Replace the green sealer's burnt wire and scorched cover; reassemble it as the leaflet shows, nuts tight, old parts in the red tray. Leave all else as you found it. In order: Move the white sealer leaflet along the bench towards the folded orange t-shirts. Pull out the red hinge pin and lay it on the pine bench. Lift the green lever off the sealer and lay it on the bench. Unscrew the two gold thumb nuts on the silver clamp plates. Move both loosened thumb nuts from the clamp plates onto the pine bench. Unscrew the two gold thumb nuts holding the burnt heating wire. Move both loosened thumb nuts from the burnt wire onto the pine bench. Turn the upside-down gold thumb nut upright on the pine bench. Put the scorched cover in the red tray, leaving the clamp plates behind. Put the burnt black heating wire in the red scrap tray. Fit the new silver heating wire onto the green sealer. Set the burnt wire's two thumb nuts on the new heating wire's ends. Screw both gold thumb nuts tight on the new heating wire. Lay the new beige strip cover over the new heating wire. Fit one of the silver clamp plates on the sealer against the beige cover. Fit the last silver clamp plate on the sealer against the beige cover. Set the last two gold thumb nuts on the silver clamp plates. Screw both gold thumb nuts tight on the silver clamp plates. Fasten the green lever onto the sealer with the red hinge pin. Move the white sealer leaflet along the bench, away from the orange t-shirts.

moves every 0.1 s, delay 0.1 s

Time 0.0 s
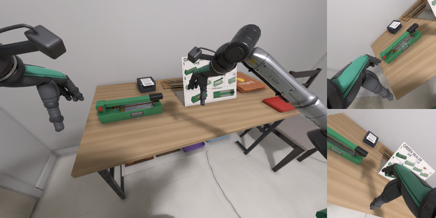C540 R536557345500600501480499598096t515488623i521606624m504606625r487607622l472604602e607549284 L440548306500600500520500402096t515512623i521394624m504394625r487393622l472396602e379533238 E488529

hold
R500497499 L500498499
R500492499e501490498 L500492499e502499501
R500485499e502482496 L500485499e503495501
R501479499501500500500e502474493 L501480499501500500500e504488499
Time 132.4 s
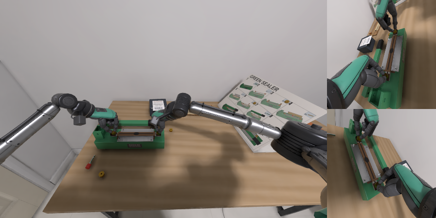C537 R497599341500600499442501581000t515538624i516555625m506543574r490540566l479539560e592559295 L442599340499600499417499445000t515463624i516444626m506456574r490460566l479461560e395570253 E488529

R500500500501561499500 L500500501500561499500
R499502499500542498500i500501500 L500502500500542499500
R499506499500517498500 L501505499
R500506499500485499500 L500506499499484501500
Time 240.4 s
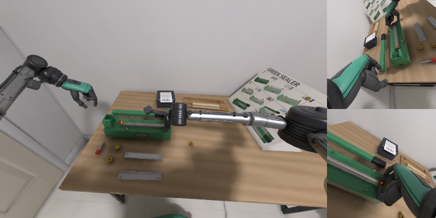C541 R505605341484599504510498599009t517530606i518563608m507545563r490543556l478542551e594552295 L412585355501600500407500464014t515474624i515433625m506457574r490460566l479461559e400554270 E490533

Rt500498500i500502500
Rt499497500i499503500
Rt499496500i499504500
Ri499505499m500500502r500499501l500499501
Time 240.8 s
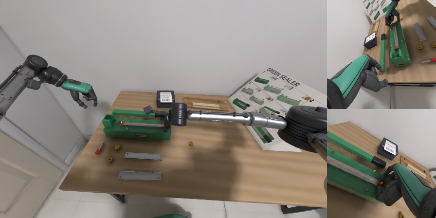C541 R505605341484599504510498599011t517528606i517565609m507545563r490543556l478542551e594552295 L412585355501600500407500464014t515474624i515433625m506457574r490460566l479461559e400554270 E490533

Ri500503499m500499506r500499504l500498504
Rt501499500l500499503
Rm500500506r500499507l501498503
R500496500m500500506l501499504
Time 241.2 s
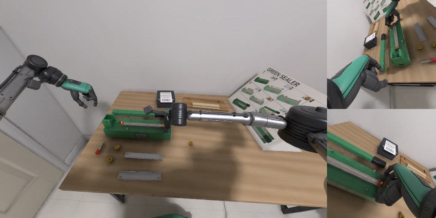C541 R505605341484599504510498599016t516525606i517569608m507544568r490541560l478540554e594552295 L412585355501600500407500464014t515474624i515433625m506457574r490460566l479461559e400554270 E490533

R500490500r500499505
R500485499r500500502e501491502
R500485499r500500501l500500502
R500489500
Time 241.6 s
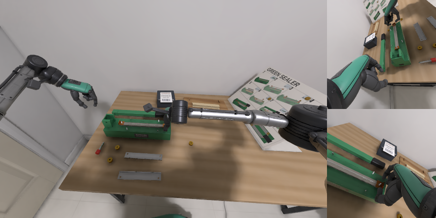C541 R505602341484599504510497599016t517525606i517569608m507544574r490540565l479539558e595550295 L412585355501600500407500464014t515474624i515433625m506457574r490460566l479461559e400554270 E490533

hold
R500498500
hold
hold
hold
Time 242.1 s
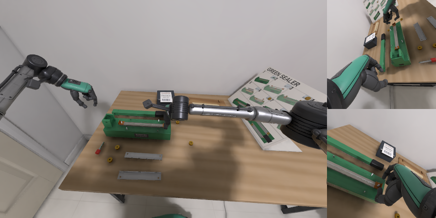C541 R505599340484599504510498599016t517525606i517569608m507544574r490540566l479539559e595548296 L412585355501600500407500464014t515474624i515433625m506457574r490460566l479461559e400554269 E490533

hold
Rt501498504i499503506
Rt501489514i498514515
Rt500475517i498528516
Rt498468512i499531509
Rt499475504
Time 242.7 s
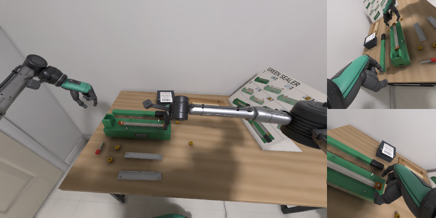C541 R505599340484599504510498599044t518508622i515591625m507544574r490540566l479539559e595548296 L412585355501600500407500464014t515474624i515433625m506457574r490460566l479461559e400554269 E490533

Rt498487500i501509499
Rt499495499
hold
R502499499t499503501i500497501 L501500499500499500500t500501500i500499500
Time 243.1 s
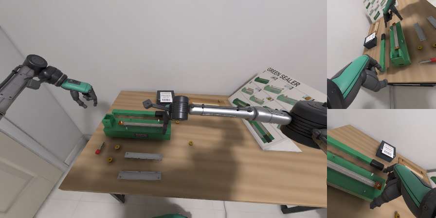C541 R505599340484599504510498599070t516489623i515605624m507544574r490540566l479539559e595548296 L412585355501600500407500464014t515474624i515433625m506457574r490460566l479461559e400554269 E490533

R509494495500496499500t499509501i499493501 L508501492500496500500
R518490491500491497500t500514501i500488501 L516502483500492500500
R529496486500485496500t500513500i500490500 L525502475500488500500
R536506483501481495500t500511500i500494499 L530502470500486500500
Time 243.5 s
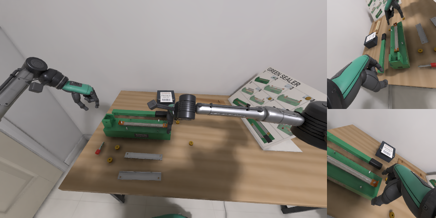C541 R510597338486599503501497600054t515500625i515594627m507544574r490540566l479539559e599547293 L416586350500600500410500456015t515475624i515432625m506457574r490460566l479461559e397558265 E490533

R539514481500480494500t500511500i500493499 L532503468500485500500
R539515481500480494500t500514500i500489500 L532504469500485499500
R538516481500480494500t500512500i500488500 L531506470500485499500
R535515483500481495500t500510500i500488500 L530509470500485499500
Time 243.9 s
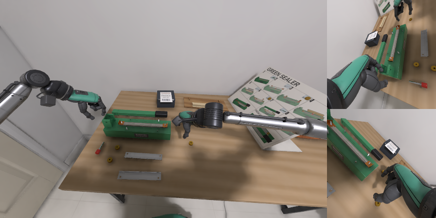C541 R527602330495600501473498596034t515514625i515583626m507544574r490540566l479539559e614544278 L429587338500600500422500438015t515475624i515432625m506457574r490460566l479461559e389565250 E490533

R527513487500486496500t500509500i500488500 L529516471500487499500
R518511491500491497500t500499500i500498500 L526523474500489499500
R509510496500495499500t500505499i500493499m500500499r500500499l500501499 L524528477500489499500
R504510499t500502500i500497500m499500501r500500501l501500500 L522530479500489500500
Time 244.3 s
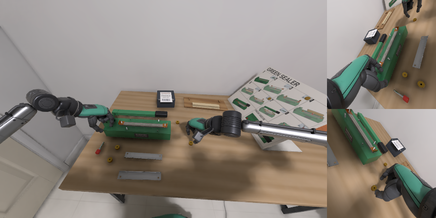C541 R537608326500600501455499589022t515521625i515573626m507544574r490540566l479539559e622541265 L440595327500600501435501424015t515475624i515432625m506457574r490460566l479461559e385568239 E490533

R502510499t500502500i500497500m499500500 L520529481499490500500
R500509499t500505499i500494499m500500499r500500499l500500499 L516527483500492500500
R500505500t500501500i500499500m500500501r500499500l500500501 L510524489
R500502500t500504499i500495499m501500500r500500499l500501500 L504520495500498500500
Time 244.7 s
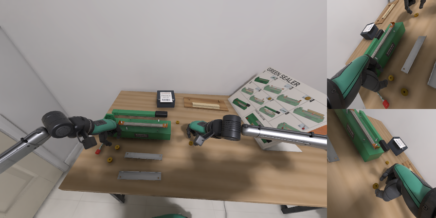C541 R537612325499600501454499589014t515526624i515567625m506544573r490540565l479539559e622542264 L448607319500600501446500416015t515475624i515432625m506457574r490460566l479461559e385572232 E490533

Rt500499501i500502501m500500501r500500501l500500501 L501512499
L500505500
R500500500
hold
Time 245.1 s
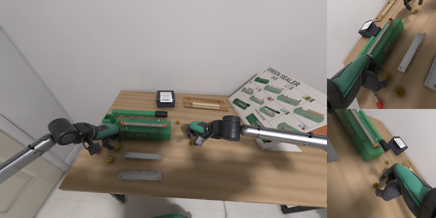C541 R537612325500600501455499589015t515525625i515568626m506543574r490540566l478539560e622542264 L449612319500600500446500416015t515475624i515432625m506457574r490460566l479461559e386574231 E490533

hold
L500500500
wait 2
R500506500500500499500 L499506499
R500512499 L499512499
R500514499 L499514499
R500511500 L500512499
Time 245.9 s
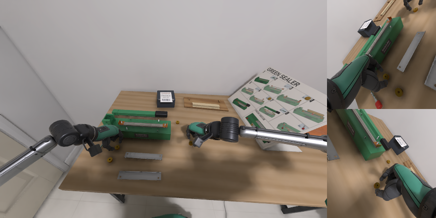C541 R537614325500600501455500589015t515525625i515568626m506543574r490540566l478539560e622543265 L448614319500600500447500416015t515475624i515432625m506457574r490460566l479461559e386574230 E490533

R500507500 L500507499500501500500
L500503500
hold
R500500500
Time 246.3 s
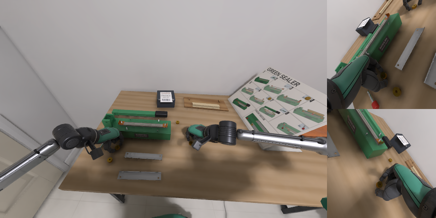C541 R537618325500600501455500589015t515525625i515568626m506543574r490540566l478539560e621544266 L448618319500600500446500416015t515475624i515432625m506457574r490460566l479461559e386575229 E490533

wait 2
Rt500507500i500494500 Lt500495500i500504500
hold
Rt500507500i500493500 Lt500495500i500505500
Rt500506499i501493499 Lt500496500i500505500
Rt500502499i500496499 Lt500496500i500505500
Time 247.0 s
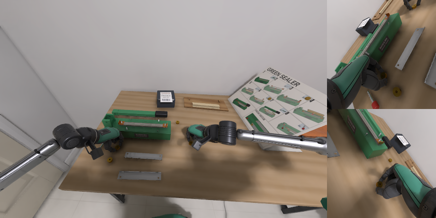C541 R537618325500600501455499589007t515531625i515564626m506543574r490540566l478539560e621544266 L448618319500600500446500416009t515470624i516435625m506457574r490460566l479461559e386575229 E490533

Rt501506498i501492498m500500499r500500499l500500499 Lt500498500i500501500
Rt501511497i502489497m500500497r500500497l501500497 Lt500496499i500504499
Rt501513496i502487496 Lt500492497i501508497m500500497r500499498l500500498
Rm500500497r500500497 Lt501489496i502512496r500500497l501500497
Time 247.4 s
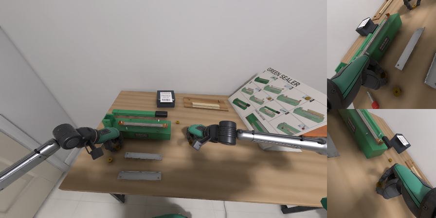C541 R537618325500600501455499589006t515532624i516562626m506544573r490540565l478539559e621544266 L448617319500600500446500416007t515469625i515437626m506457574r490460566l479461559e386575229 E490533

Rt501513496m500500497r500500497l501501497 Lm500500497
R499496500m500500497 L500495500t501489497m500500497r500500497l501499497
R497490501i502487496m500500497r500500497 L500487501500499500500m500500497r500500497e497494503
R490483505500504500500m500500497r500500497l500500498 L501476505500497500500m500500497l500500498
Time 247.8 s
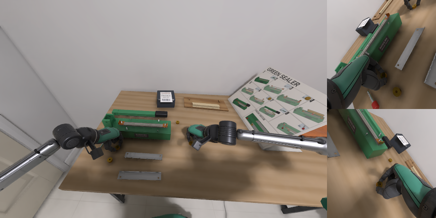C541 R537617325500600501455500589005t515532624i516562626m507544569r490540561l479540555e621544266 L448617319500600500446500416005t515468624i516438625m506457571r490460563l479461556e386575229 E490533

R480478509500509500500e487500523 L501467509500494500500m500500497r500500497l500500498
R472476513500513500500m500500497r500501497l500500498 L501463518500489500500
R468475516500515500500 L501464528500484500500m500500497r500499497l500499498
R466475516500515500500 L502471536500479500500
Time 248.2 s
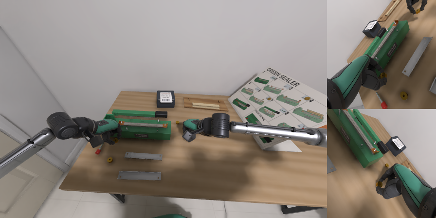C541 R530609329500600501465499594005t515532624i516562626m507544566r490540558l479540553e617544274 L448605323500600500454500411006t515468624i516438625m506456567r490460559l479460554e387573235 E490533

R466475516500515500500t501512497m500501498r499501499l500501499 L503478541500476500500m500500497l500499498
R466477516500516500500 L503487539500477500500m500499498r500499498
R465481517500517500500e456499537 L502496531500481500500
R467487515500515499500r500502499l500501499 L501502520501487501500
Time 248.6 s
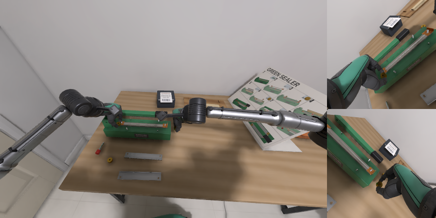C541 R516599335500600500487500599006t515532624i516561626m507545563r490541557l479541552e603546290 L449596338501600499483500401006t515468624i516438625m506456564r490459557l478459552e396575250 E490533

R474495511500511499500 L500503509501494501500t502489497m500499499r499498499
R484499507501507500500 L500501502
R493500503 L500499500
L501499500
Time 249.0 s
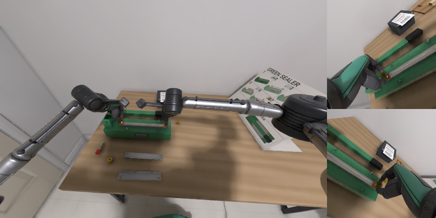C541 R505596340500600500504500600006t515532625i516561626m507545563r490543556l478542551e589546299 L450596343500600500495500400006t515468624i516438625m506455563r490457556l478459551e400576254 E490533

R500501500500500500500
hold
hold
R500499499
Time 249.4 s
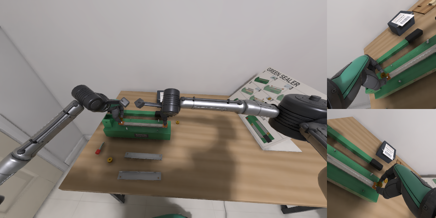C541 R505596341500600500505500600006t515532625i516561626m507545563r490543556l478542551e588546300 L450596344500600500495500400006t516468624i516438625m506455562r490457556l478459551e400576255 E490533

hold
hold
hold
R500501499500500501500 L500502500500500499500
R501503499500500502500 L499504500
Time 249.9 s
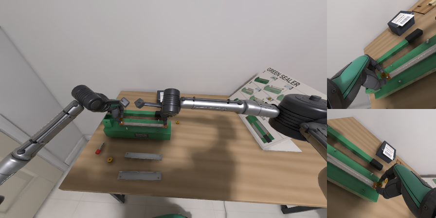C541 R505596341500600501505499600006t515532625i516561626m507545563r490543556l478542551e588546300 L450596344500600500495500400006t516468624i516438625m506455562r490457556l478459551e400576255 E490533

R501503499 L499505499
R501503499500501500500 L500504499
R500504499500504500500 L500504500500503500500
R500506500500508500500 L500505500500507500500
